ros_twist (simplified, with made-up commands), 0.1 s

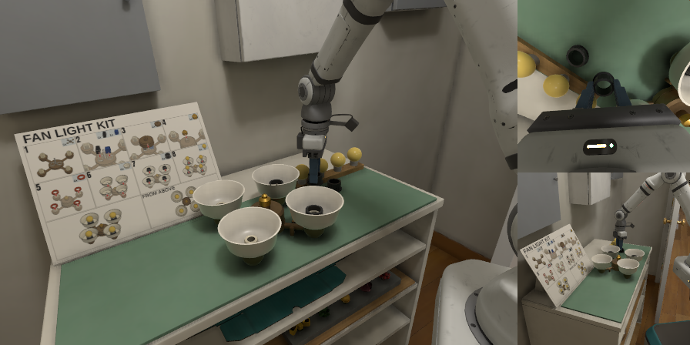R 477 -292 74, 1 0 -100, -23 97 -1, 35. Base. Camera 216 378 429, 49 -76 -43, -85 -52 -7

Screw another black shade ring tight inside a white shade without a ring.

twist: {linear: {x: 0.050, y: 0.063, z: 0.227}, angular: {x: 0.00, y: -0.01, z: 0.76}}
gripper: {position: 0.000}
cmd_vel: {linear: {x: 0.000, y: 0.000}, angular: {z: 0.00}}
